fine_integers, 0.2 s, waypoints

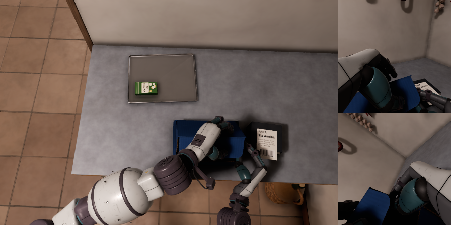R 856 -247 132, 95 31 -5, 31 -95 -1, 0, tips 20 47 153, 29 66 155, 6 67 154. L 858 -173 199, 13 -62 -77, -94 16 -29, 55, tips 23 -21 153, 30 -95 155, 6 -96 154. Base. Camera 633 12 1044, 35 0 -94, 3 -100 1
85614,-24680,13153,-20967,-3232,-20004,0,2043,4679,15290,2936,6563,15459,579,6669,15398,85821,-17267,19906,16427,-21603,8796,5477,2302,-2056,15303,2990,-9547,15462,607,-9598,15440,0,0,0

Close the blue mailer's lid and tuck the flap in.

85529,-24668,13273,-20932,-3283,-19998,94,2041,4572,15290,2948,6778,15489,574,6775,15403,85931,-17270,19730,16481,-21493,8679,5609,1835,-1888,15309,2986,-9563,15464,610,-9609,15442,-13,8,1
